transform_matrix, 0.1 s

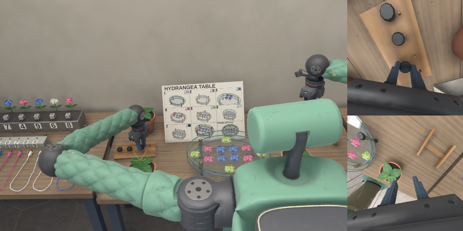R 631 -258 296, 0 0 -100, 67 -75 0, 39. L 730 510 39, 0 0 -100, 84 -55 0, 28. Camera -555 257 1168, 80 5 -59, 1 -100 -7
right matrix: 0.746 0.666 -0.003 0.631 0.666 -0.746 -0.001 -0.258 -0.003 -0.001 -1.000 0.296; gripper: 0.039
left matrix: 0.547 0.837 0.001 0.730 0.837 -0.547 -0.002 0.510 -0.001 0.001 -1.000 0.039; gripper: 0.028

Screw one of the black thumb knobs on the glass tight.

right matrix: 0.699 0.716 -0.003 0.635 0.716 -0.699 -0.003 -0.221 -0.004 0.000 -1.000 0.277
left matrix: 0.496 0.868 0.000 0.713 0.868 -0.496 -0.003 0.486 -0.003 0.001 -1.000 0.068; gripper: 0.000
